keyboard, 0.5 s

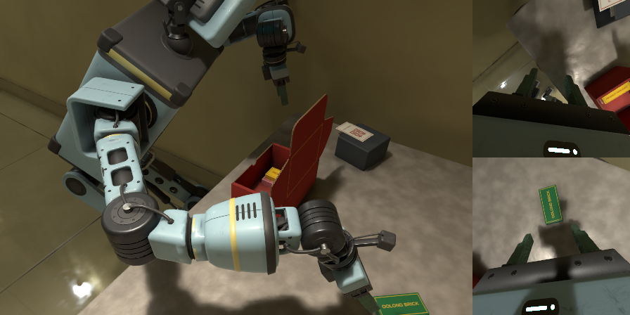R 249 639 432, 54 84 6, 9 1 -100, 76. L 149 576 1073, 24 97 3, 11 0 -99, 53. Base. Camera 727, 0 61 79, 100 0 0

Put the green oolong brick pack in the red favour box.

R> d47 f10 s4 q1 l2
